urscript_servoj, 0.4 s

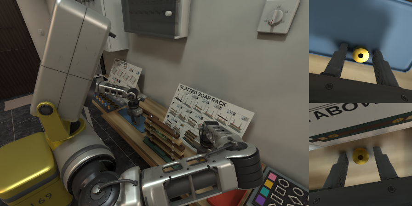R joints 102 32 -124 84 -76 64 -135, 506 -197 796, 0 0 -100, 1 -100 0, 44. L joints 85 58 -98 105 -96 79 -130, 426 267 799, 0 0 -100, 2 -100 0, 44. Torso joints 330. Base. Camera 22 -416 1425, 55 66 -52, 76 -65 -1
servoj([1.7799, 0.5649, -2.1712, 1.4639, -1.3230, 1.1131, -2.3648]) # right
rq_move(152) # right
servoj([1.4858, 1.0140, -1.7166, 1.8411, -1.6723, 1.3723, -2.2765]) # left
rq_move(153) # left
set_torso([0.330])
set_base([0.000, 0.000, 0.0000])

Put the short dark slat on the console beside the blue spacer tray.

servoj([1.8475, 0.5861, -2.1433, 1.4900, -1.2917, 1.1842, -2.3694]) # right
servoj([1.6284, 1.0301, -1.7002, 1.8786, -1.5666, 1.4832, -2.1857]) # left
set_torso([0.326])
set_base([0.000, 0.000, 0.0001])
